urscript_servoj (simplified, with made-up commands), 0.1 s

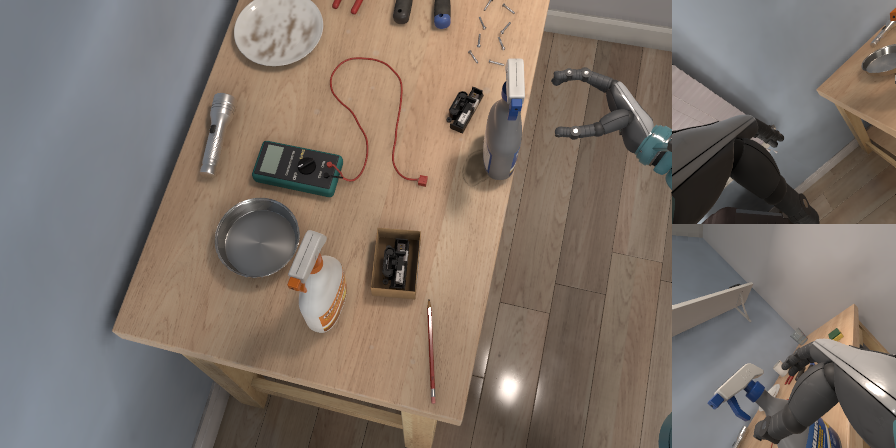R joints -58 44 64 90 14 17 146, 291 -732 207, 98 19 0, 19 -98 3, 80, tips 15 -1 124, 21 94 125, 4 95 125. L joints 85 -2 -52 89 33 -115 60, 523 -29 259, 0 0 -100, -100 0 0, 96, tips 15 12 123, 21 -106 124, 4 -106 125. Torso joints 314. Camera 366 -51 1275, 19 -35 -92, -96 -26 -10
right: servoj([-1.0160, 0.7687, 1.1093, 1.5743, 0.2360, 0.2967, 2.5552])
right: rq_move(42)
right: set_thumb([0.015, -0.001, 0.124])
right: set_index([0.021, 0.094, 0.125])
right: set_middle([0.004, 0.095, 0.125])
left: servoj([1.4897, -0.0432, -0.9001, 1.5575, 0.5833, -2.0113, 1.0477])
left: rq_move(0)
left: set_thumb([0.015, 0.012, 0.123])
left: set_index([0.021, -0.106, 0.124])
left: set_middle([0.004, -0.106, 0.125])
set_torso([0.314])

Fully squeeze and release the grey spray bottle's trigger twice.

right: servoj([-1.0138, 0.7680, 1.1094, 1.5790, 0.2354, 0.2895, 2.5536])
right: set_index([0.021, 0.095, 0.125])
